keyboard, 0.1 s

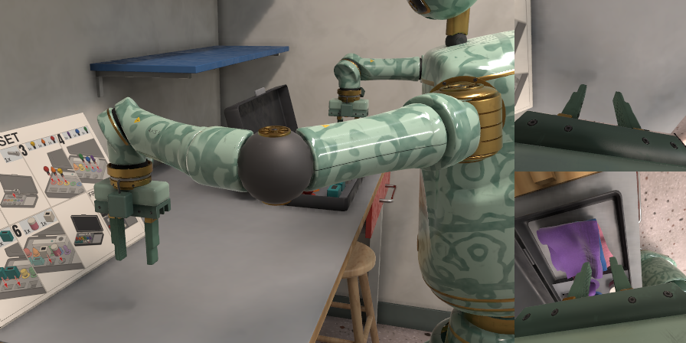R 268 366 1638, 0 100 0, 95 0 -32, 33. L -200 374 837, 0 100 -1, 95 -1 -32, 47. Base. Camera 469, 0 27 96, 100 1 0

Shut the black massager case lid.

-
